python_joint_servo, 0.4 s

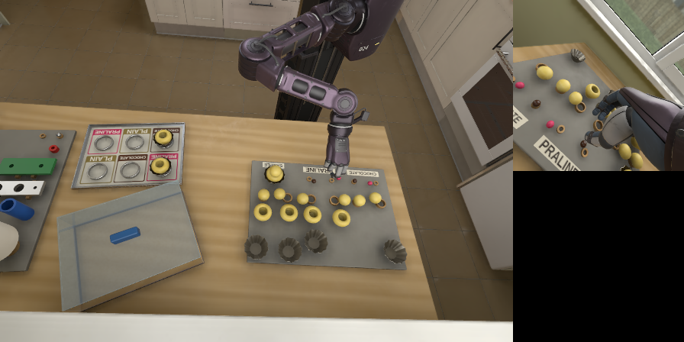R joints 69 86 -74 126 -130 72 -108, 430 -355 111, 0 0 -100, 91 -42 0, 28, tips 13 19 105, 20 60 105, 5 59 105, -8 34 55, -18 33 50. Torso joints 648. Base. Camera 628 -788 770, -39 29 -87, 48 87 7
arm.servo_j([1.197, 1.501, -1.294, 2.202, -2.264, 1.265, -1.891])
arm.gripper.move(0.028)
arm.move_thumb(0.013, 0.019, 0.105)
arm.move_index(0.020, 0.060, 0.105)
arm.move_middle(0.005, 0.059, 0.105)
arm.move_ring(-0.008, 0.034, 0.055)
arm.move_little(-0.018, 0.033, 0.050)
torso.move(0.648)
base.move(0.000, 0.000, 0.000)

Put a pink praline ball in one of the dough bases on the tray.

arm.servo_j([1.285, 1.215, -1.346, 2.100, -2.232, 1.246, -2.064])
arm.move_thumb(0.012, 0.019, 0.105)
arm.move_index(0.020, 0.060, 0.106)
arm.move_ring(-0.009, 0.034, 0.055)
